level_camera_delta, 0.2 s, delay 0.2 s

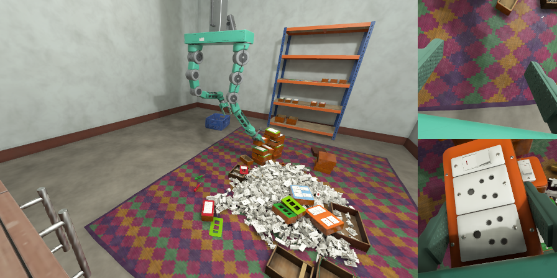R 582 735 1714, 65 64 42, 58 -6 -81, 80. L 241 529 2011, 41 80 -43, -73 1 -69, 104. Base. Camera 975, 1 39 92, 100 -3 0

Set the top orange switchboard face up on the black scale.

R496422494500500499482 L501500500500500500500 B500500500
